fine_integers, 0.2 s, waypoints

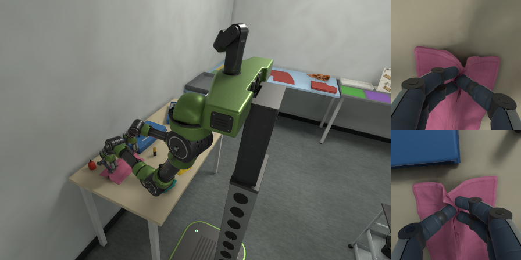R 654 -99 62, 0 0 -100, -100 2 0, 0, tips 0 -8 146, 12 7 146, -12 7 146. L 655 94 62, 0 0 -100, 100 2 0, 0, tips 0 9 145, 12 -5 146, -12 -3 147. Base. Camera -159 750 1014, 33 -76 -56, -90 -43 6
65416,-9912,6227,22002,-22420,30,0,0,-778,14569,1152,692,14608,-1151,659,14647,65494,9381,6178,21960,22465,42,0,0,905,14478,1151,-490,14594,-1152,-284,14658,0,0,0

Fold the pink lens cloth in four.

63999,-9954,9136,21981,-22396,7,0,0,2273,12553,1152,-1614,13384,-1152,-1692,13394,64021,9440,9031,21989,22491,18,0,0,-1938,12686,1152,1791,13295,-1152,2141,13228,3,-8,-2
